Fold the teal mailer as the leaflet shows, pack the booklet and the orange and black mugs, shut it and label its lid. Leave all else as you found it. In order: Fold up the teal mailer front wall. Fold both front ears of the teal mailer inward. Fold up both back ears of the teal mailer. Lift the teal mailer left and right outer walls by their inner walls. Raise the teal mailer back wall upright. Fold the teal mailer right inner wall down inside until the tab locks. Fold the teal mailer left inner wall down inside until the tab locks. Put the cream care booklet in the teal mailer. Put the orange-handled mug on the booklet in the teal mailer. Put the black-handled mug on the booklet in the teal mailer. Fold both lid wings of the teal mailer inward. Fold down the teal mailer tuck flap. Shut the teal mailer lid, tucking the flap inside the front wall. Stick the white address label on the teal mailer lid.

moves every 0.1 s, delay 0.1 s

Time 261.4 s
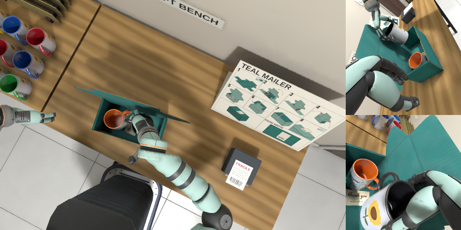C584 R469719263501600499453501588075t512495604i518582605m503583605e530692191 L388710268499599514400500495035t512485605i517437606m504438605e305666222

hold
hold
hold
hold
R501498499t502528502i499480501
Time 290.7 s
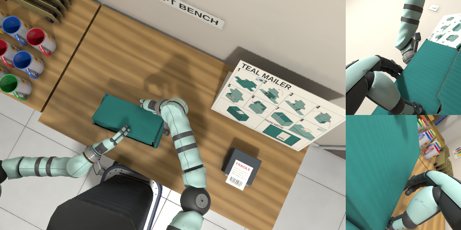C584 R476748282502600504408500539060t513503605i518576606m503576606e514692204 L449733257551558564442578476059t512495604i518423605m503424605e339720221

Ri500500499 L499497496483501507500t500501500i500503500e501483519
L499497495482501507500t500502500e502481521
L499497495482500507500i501505501e504481520
L499498495482500507500i501505501e505482519
L499500495482500507500i501506501e504482517
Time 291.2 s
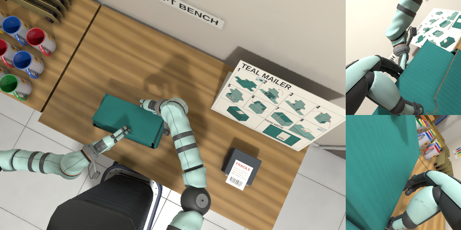C584 R476748282502600504408500539059t513503605i518575605m503576606e514692204 L449733255543579543434560455061t513496604i517422605m503424605e340712230

L498504494483500506500e504484514
L498509493485500506500e503489510
Ri501500501 L498514492487500505500i500505500
L498516493491500504500i500505500
Ri501500501 L498516494494501502500
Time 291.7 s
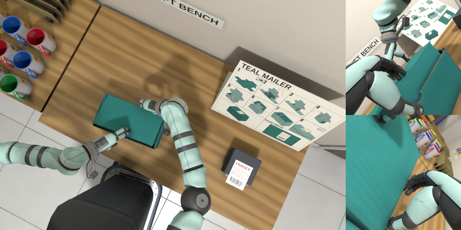C584 R476748282502600504408500538060t513503605i518575605m503576606e514692204 L447738251533593514428534439060t513497604i518424605m503424605e342706236

L498515496497501501500
L499512497498500501500i501500500
L500508498i500497500
L500505499i500496500m500503500
R500499498 L500504499
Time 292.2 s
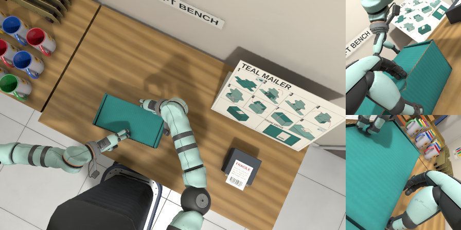C584 R476748282502600504408500539060t513503605i518576606m503576606e514692204 L447745249531595508427529438060t513497604i518427605m503422605e342708234

Ri500499500 Lm500504501
hold
Lm500505502
R500498499t500502500i500499500m500497500 L500502499t500497500i500502500
R501494502t500507500i500493500m500492500 L500499499t500495500i500508500m500509501
R504488503t500511500i500489500m500488500 L499493501t500495500i500509500m500512500
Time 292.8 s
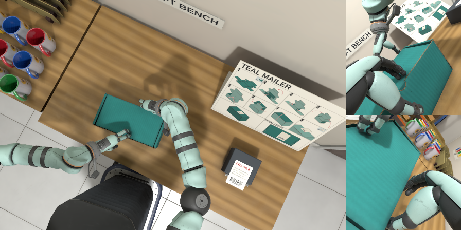C584 R476747282502600504408500539059t513504605i517575606m503575606e514692204 L447745249531595509428530438061t513497604i518424605m503422605e342708234

R510472500t500511500i500489500m500488500 L494481508t500495500i500504500m500512500
R517459493t500510500i500489500m500489500 L489470515500502501500t500495500i500504500m500504500e490468517
R525462480501503502500t500509500i500494500m500494500 L490472519501509503500i500502500m500502500e490457521
R530474468502506504500t500503500i500494500m500496500 L493481522501515505500t500497500i500503500m500501500
R533485461503508505500t500504500 L497489521501517505500t500490499i500508499m500505499
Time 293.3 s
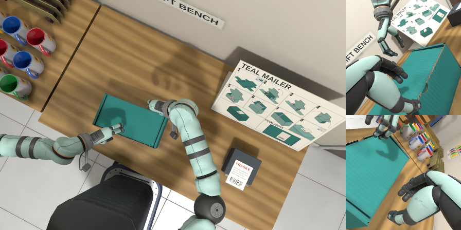C584 R484732278501600506409498541029t513518605i517560606m503559606e524686200 L443735257528596506421527445044t513489604i518433606m503433605e338696240

R535493457503509506500t500505499i500494499m500497499 L500493518502518505500t500498500i500502500m500501500
R535496456503510507500t500502500i500499500m500499500 L501495517502518505500i500499500
R534497456504510507500 L500497517501517506500t500504500
R532499456506512508500m500501500 L499497517501517506500m500499500
R529501457507513509500e521497437 L499496517502518505500
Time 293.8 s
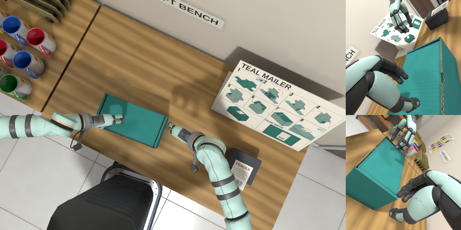C584 R503729255492599515419485556023t513521605i517557606m503557605e546686172 L442733267519598500405519474040t513487604i518435605m503434605e342674249

R526503460508513509500 L500496517502518505500i500499500
R523504464509513510500 L500496516502518505500
R521505466509513510500 L500497515502518505500
R520506467509513510500 L500497515502518505500
R520506468510513509500 L499497515501518506500
